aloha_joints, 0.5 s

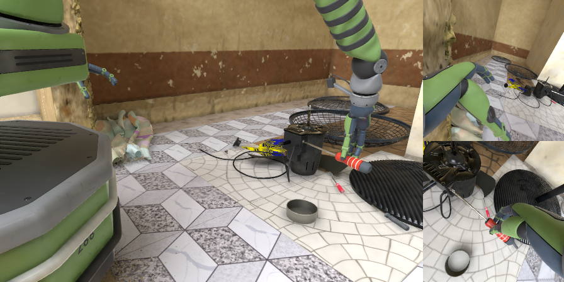R joints 56 67 -11 53 10 34 -28, 435 -795 159, -32 30 -90, 72 -54 -44, 19, tips 21 68 140, 23 103 143, 6 100 145. L joints 10 64 4 116 -53 -50 34, 569 -5 306, -1 -77 -64, -95 22 -24, 118, tips 15 27 141, 23 -110 144, 6 -110 144. Torso joints 17. Camera -340 -573 452, 93 17 -33, 18 -98 0
[0.181, 1.118, 0.073, 2.018, -0.920, -0.871, 0.597, 1.00, 0.015, 0.027, 0.141, 0.023, -0.110, 0.144, 0.006, -0.110, 0.144, 0.973, 1.168, -0.185, 0.920, 0.181, 0.598, -0.493, 0.16, 0.021, 0.068, 0.140, 0.023, 0.103, 0.143, 0.006, 0.100, 0.145, 0.017]

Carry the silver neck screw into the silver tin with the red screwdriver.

[0.182, 1.120, 0.072, 2.016, -0.921, -0.872, 0.596, 1.00, 0.015, 0.027, 0.141, 0.023, -0.110, 0.144, 0.006, -0.110, 0.144, 1.337, 1.082, 0.356, 1.426, 0.028, -0.242, -0.797, 0.03, 0.023, 0.090, 0.130, 0.023, 0.089, 0.144, 0.006, 0.087, 0.144, 0.017]
